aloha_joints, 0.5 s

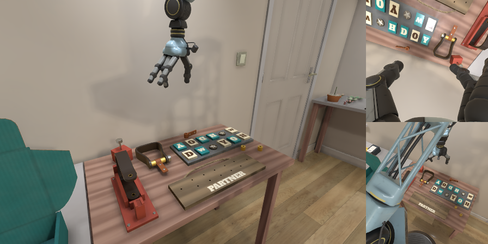R joints 51 57 26 95 -38 34 -74, 671 -383 368, 6 -1 -100, 34 94 1, 111, tips 0 -68 176, 30 125 156, 0 66 178, -30 125 156. Torso joints 871. Camera 335 353 497, 36 -85 -38, -92 -38 -2
[0.882, 0.990, 0.447, 1.659, -0.664, 0.585, -1.293, 0.73, 0.000, -0.068, 0.176, 0.030, 0.125, 0.156, 0.000, 0.066, 0.178, -0.030, 0.125, 0.156, 0.871]

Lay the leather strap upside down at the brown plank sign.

[1.011, 1.091, 0.491, 1.424, -0.638, 0.707, -1.435, 0.73, 0.000, -0.068, 0.176, 0.030, 0.126, 0.157, 0.000, 0.066, 0.178, -0.030, 0.126, 0.157, 0.873]
